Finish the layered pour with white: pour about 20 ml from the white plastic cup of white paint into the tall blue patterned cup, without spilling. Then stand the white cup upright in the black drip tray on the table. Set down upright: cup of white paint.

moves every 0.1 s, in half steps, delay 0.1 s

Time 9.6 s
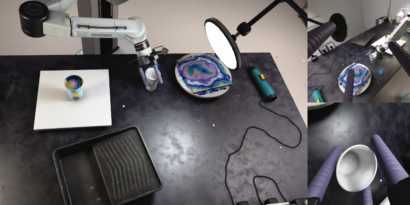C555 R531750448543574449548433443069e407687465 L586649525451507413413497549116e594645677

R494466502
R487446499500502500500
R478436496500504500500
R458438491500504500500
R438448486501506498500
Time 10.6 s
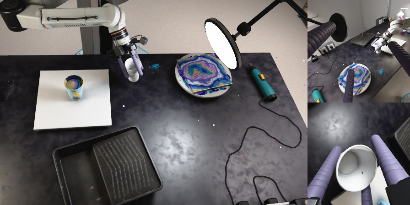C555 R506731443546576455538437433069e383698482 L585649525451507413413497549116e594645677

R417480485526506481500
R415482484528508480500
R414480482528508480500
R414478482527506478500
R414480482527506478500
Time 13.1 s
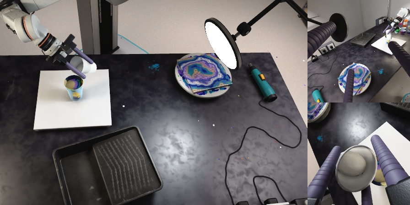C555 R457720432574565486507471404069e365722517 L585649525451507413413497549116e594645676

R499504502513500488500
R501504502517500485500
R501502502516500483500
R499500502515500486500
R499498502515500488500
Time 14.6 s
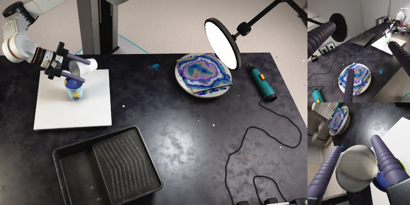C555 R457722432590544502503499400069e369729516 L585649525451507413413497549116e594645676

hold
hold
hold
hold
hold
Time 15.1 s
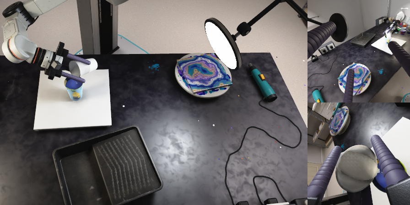C555 R457721432590544503503500400069e369729516 L585649525451507413413497549116e594645676

hold
hold
hold
hold
hold
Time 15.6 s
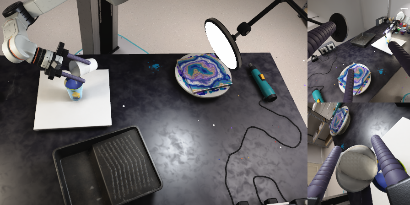C555 R457721432590544503503500400069e369729516 L585649525451507413413497549116e594645676

R499496502498500501500
R499498504493500504500
R499498504488500509500
R501498504483500515500
R501498504482500517500
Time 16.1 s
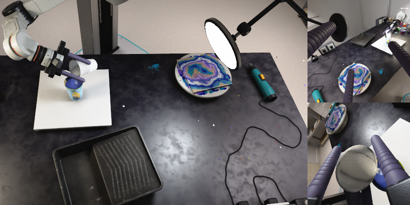C555 R457722432587549500503493400069e368728517 L585649525451507413413497549116e594645676

R501498504482500517500
R501496504480500518500e490478501
R501494502482500517500
R499494502483500515500
R499494502481500515500
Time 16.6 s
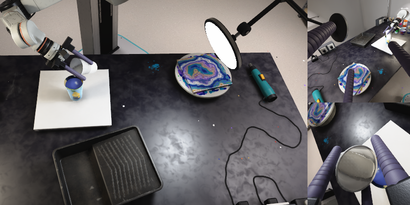C555 R458721432578562490506477403069e366723517 L585649525451507413413497549116e594645676

R499494502481500515500
R501492502485500514500
R499494502491500511500
R499496504495500505500
hold
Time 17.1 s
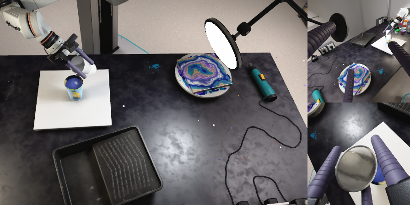C555 R457721432569570481510465407069e364720517 L586649525451507413413497549116e594645676

hold
hold
R502488479495502504500
R503478451488504509500
R507472428483506515500
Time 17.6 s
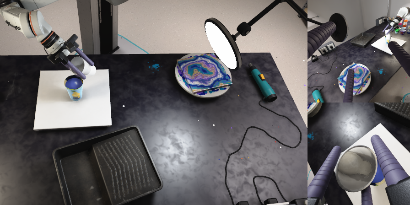C555 R458719428568570478510462408069e364719516 L585649525451507413413497549116e594645676

R509468411481508520500
R508468400477510523500
R507470397477510523500
R506478393477510523500
R505484391476512525500
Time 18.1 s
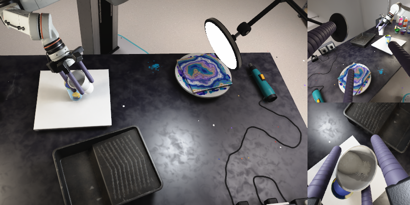C555 R460712402551577460512448415069e370706498 L585649525451507413413497549116e594645676

R503490391476512525500
R503496391476510525500
R503504391478510525500
R503510391481510522500
R504514393484510519500
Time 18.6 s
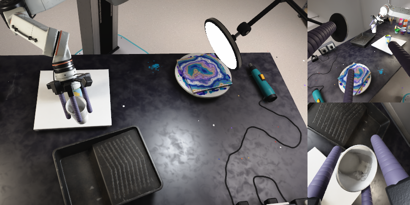C555 R461712371528576442519436425069e383695482 L585649525451507413413497549116e594645677

R505518397489510513500
R506524401493510506500
R507530405496510501500
R505540420496510501500 L499498504
R504552439496508501500
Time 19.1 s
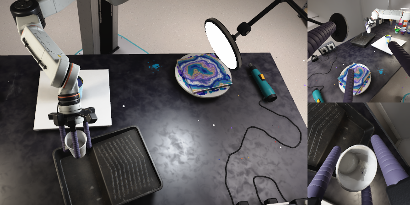C555 R463720343516575436517434427069e400687469 L585649525451507413413497549116e594645677

R500564463
R500574484
R497574497
R499568502
R499554502
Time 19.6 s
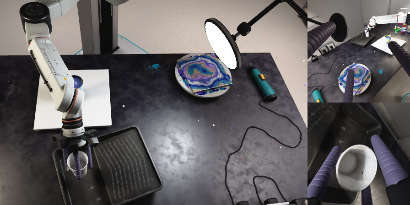C555 R463740335514574434516433428069e409688465 L585649525451507413413497549116e594645677

R499540504
R499522504
R499510504
hold
R501498502
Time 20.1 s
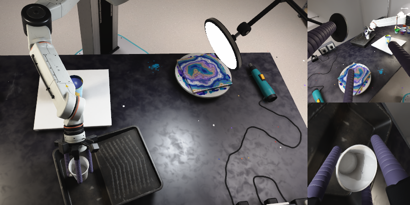C555 R463749335514574434516433428069e409689464 L585649525451507413413497549116e594645677

hold
hold
hold
hold
R499494504
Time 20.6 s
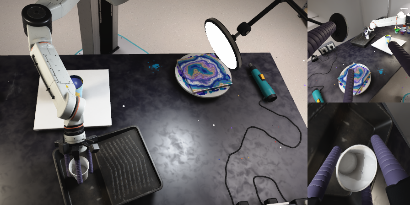C555 R463749335514574434516433428069e409689464 L585649525451507413413497549116e594645677

hold
R499494504
hold
hold
hold
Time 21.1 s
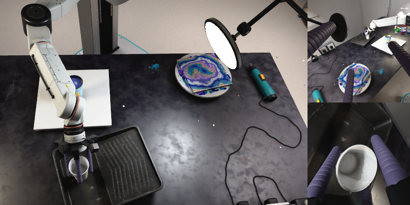C555 R463748335514574434516433428069e409689464 L585649525451507413413497549116e594645677

hold
hold
hold
hold
R499482504
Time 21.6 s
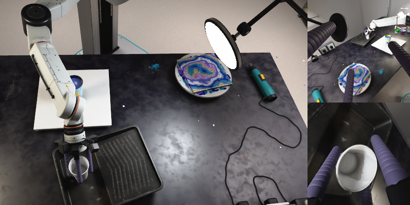C555 R463748335514574434516433428069e409689464 L585649525451507413413497549116e594645677

R498464509
R498444515500498500500
R497430526500496500500
R495426543500494500500
R494430560500494500500
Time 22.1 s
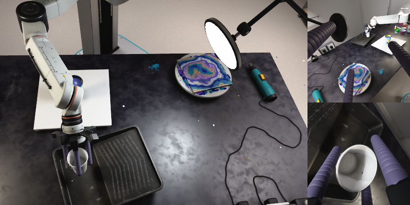C555 R463736339516574435517433428069e405688466 L586649525451507413413497549116e594645677

R493444579500492500500
R492456591502492499500
R491464598505492495500e439518542
R494468599508492490500e443514542
R494474599513492486500
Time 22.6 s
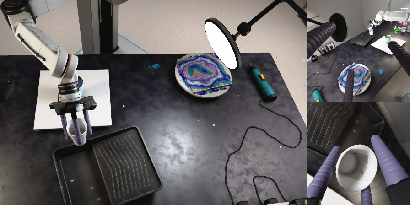C555 R461723362522574437521433429069e388692477 L585649525451507413413497549116e594645677

R496476599518492481500
R499476596520492476500
R497482596524492473500
R497486596526492472500
R497488596524492473500
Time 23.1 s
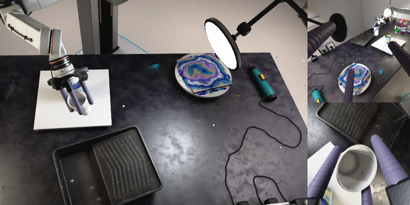C555 R460718388542577452513442419069e375699490 L585649525451507413413497549116e594645677

R497492596524492473500
R495494595526492474500
R495500595526490474500
R494504593526490474500
R494506591526492474500e481532551
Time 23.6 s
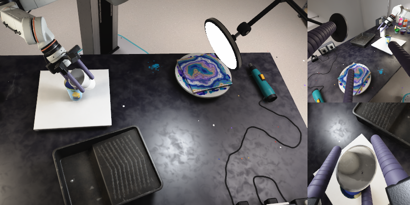C555 R459717413564572472507459409069e367708504 L585649525451507413413497549116e594645676

R493508587525492477500
R493508572522494482500
R494506555517494485500
R498504532510496491500
hold
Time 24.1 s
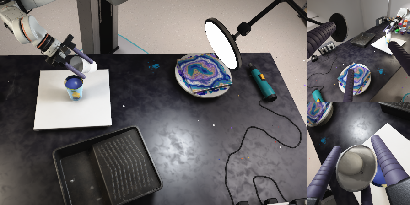C555 R458719432577563488506475403069e363717517 L585649525451507413413497549116e594645676

hold
hold
hold
hold
R499498502
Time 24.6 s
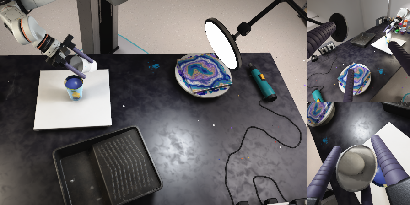C555 R458719432577563489506476403069e363718518 L585649525451507413413497549116e594645676

hold
hold
R499498502
hold
hold
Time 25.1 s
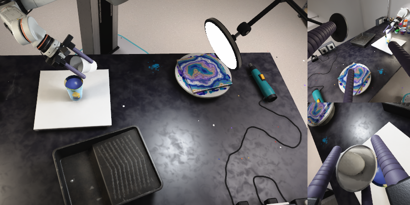C555 R458720432577563489506476403069e363718518 L585649525451507413413497549116e594645676

hold
R501500504505500495500
R501504504510500491500
R499506502513500488500
R499506502517500485500
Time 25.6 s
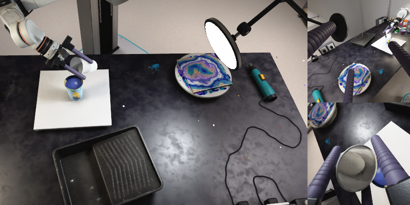C555 R458720432580560492505480402069e364719518 L586649525451507413413497549116e594645676

R499504502517500485500
R499500502515500486500
R499498502513500488500
R499496502511500489500
R501494502508500492500
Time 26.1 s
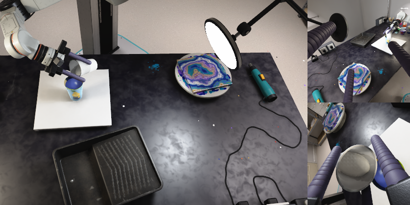C555 R457722432587549500503494400069e365723518 L585649525451507413413497549116e594645676

R501496502507500494500
R499496502507500494500
R499496502505500495500
hold
hold
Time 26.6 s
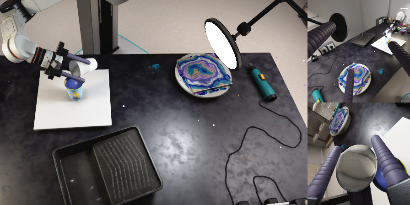C555 R457721432590544502503500400069e366724517 L585649525451507413413497549116e594645676

R499496502
hold
hold
hold
hold
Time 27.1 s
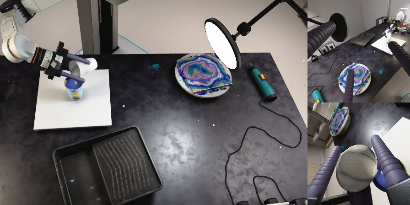C555 R457721432590544502503500400069e366724517 L585649525451507413413497549116e594645676

hold
hold
hold
hold
hold
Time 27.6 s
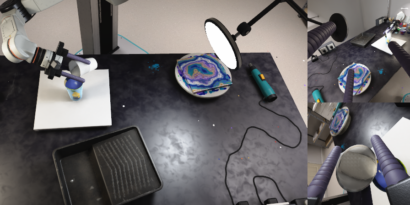C555 R457721432590544502503500400069e366724517 L585649525451507413413497549116e594645676

hold
hold
R501498504495500505500
R501498504487500512500
R501498504481500515500
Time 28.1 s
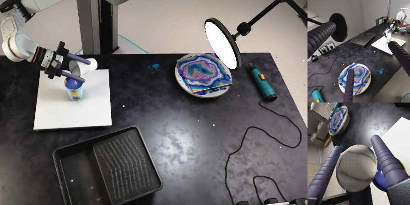C555 R457721432589547501503497400069e366724517 L585649525451507413413497549116e594645676

R501498504478500518500
R501496504479500520500
R499494502479500520500
R499492502480500518500e492476500
R501492502482500517500
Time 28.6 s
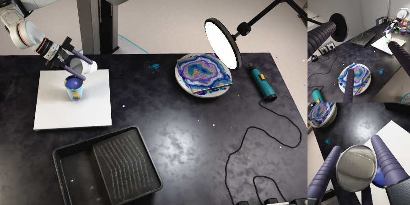C555 R458721432579561490505478403069e364720518 L586649525451507413413497549116e594645676

R501492502483500515500
R499492502487500512500
R499494502493500506500
hold
R499498502
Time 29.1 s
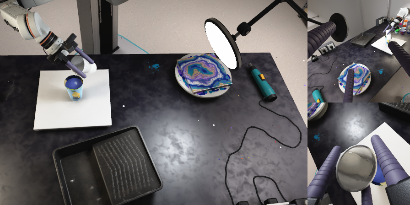C555 R458720432572568483508468406069e362716518 L586649525451507413413497549116e594645676

hold
hold
hold
hold
hold
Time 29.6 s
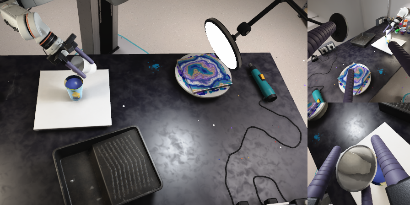C555 R458720432572568483508468406069e363716518 L585649525451507413413497549116e594645676

hold
hold
hold
hold
hold
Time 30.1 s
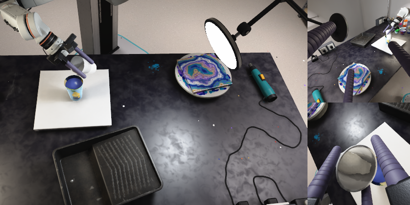C555 R458720432572568483508468406069e363716518 L585649525451507413413497549116e594645676

hold
hold
R499498504503500497500
R499500504508500492500
R501500502513500488500
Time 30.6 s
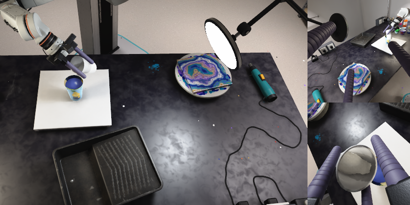C555 R458720432573567485508470405069e363716518 L586649525451507413413497549116e594645676

R501502502517500485500
R499502502518500483500
R499500502518500483500
R499500504517500485500
R499500504515500486500
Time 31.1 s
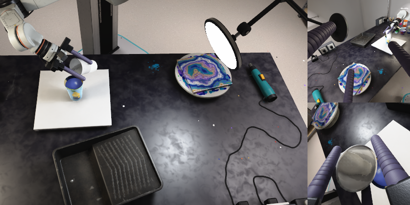C555 R458721432582557494504484401069e364720518 L585649525451507413413497549116e594645676

R499498502513500486500
R498496501513500488500
R500496500512500491500
R501496502508500492500
R499496502508500492500
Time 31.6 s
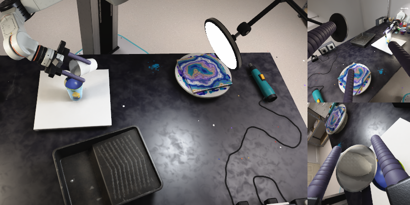C555 R457721432588547501503496400069e365723517 L585649525451507413413497549116e594645676

R499496502507500494500
R499496502505500495500
R499496502505500495500
hold
hold
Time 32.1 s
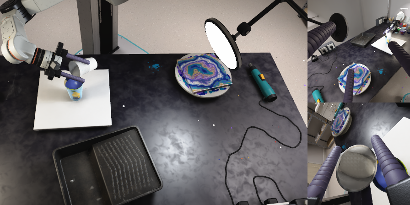C555 R457721432591542503503501400069e366725517 L585649525451507413413497549116e594645676

hold
hold
hold
hold
hold
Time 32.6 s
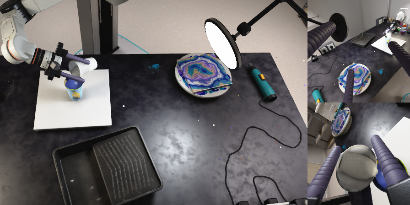C555 R457721432591542503503501400069e366725517 L585649525451507413413497549116e594645676

hold
hold
hold
hold
hold
